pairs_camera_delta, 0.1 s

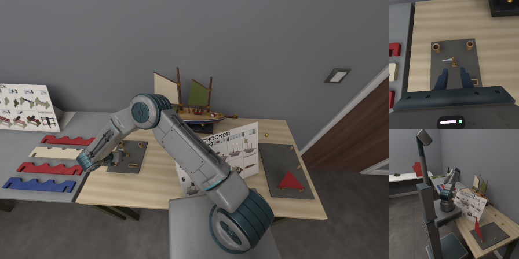R -392 132 807, 4 6 100, 100 4 -4, 30. Base. Head -7 51. Camera 801, 0 -63 -78

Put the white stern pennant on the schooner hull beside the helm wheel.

position x=+1 y=+0 z=+21 rotation rx=-0.5 ry=-0.4 rz=+0.3 | base forward=+0 left=+0 turn_left=+0.0 | head pan=+0.0 tilt=-0.1
